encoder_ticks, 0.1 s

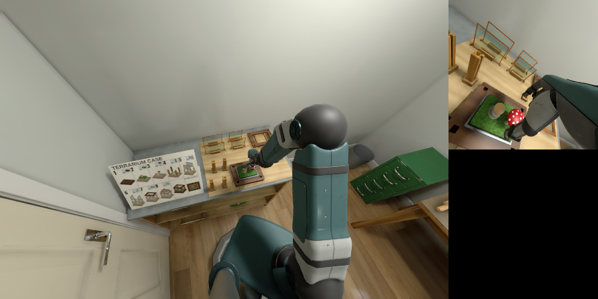R joints -33 42 124 -19 2, 453 274 979, -6 -2 -100, 85 53 -6, 53, tips 15 1 125, 15 94 125, 6 44 75. Torso joints 816. Base. Head 28 56. Camera 3 206 1756, 49 27 -83, 48 -88 0
1672,2522,3459,1828,2066,53,15,1,125,15,94,125,6,44,75,816,0,0,2048,2371,2685

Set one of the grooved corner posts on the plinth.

1612,2516,3345,2068,2083,39,15,13,125,15,82,125,6,44,75,816,0,0,2048,2370,2685
